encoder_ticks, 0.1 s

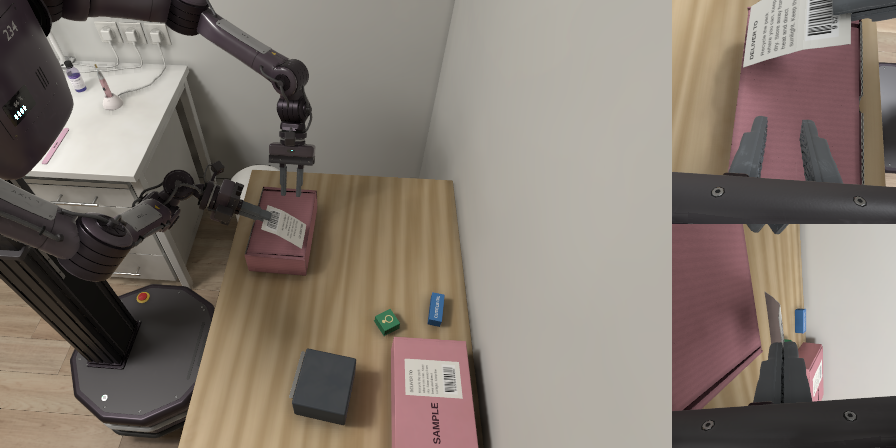R joints 46 0 -122 72 70 -73 -35, 491 68 159, 91 -3 -41, 41 -1 91, 0. L joints 59 40 -81 63 -58 18 17, 537 175 137, -1 -57 -82, -100 2 0, 28. Torso joints 890. Base. Camera 713 -622 1014, -5 62 -78, 100 8 0
2572,2051,659,2867,2846,1217,1654,0,2720,2505,1122,2762,1386,2258,2241,28,890,0,0,2048

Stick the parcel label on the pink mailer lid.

2551,2002,664,2821,2829,1215,1658,0,2720,2504,1122,2763,1386,2256,2243,28,890,0,0,2048
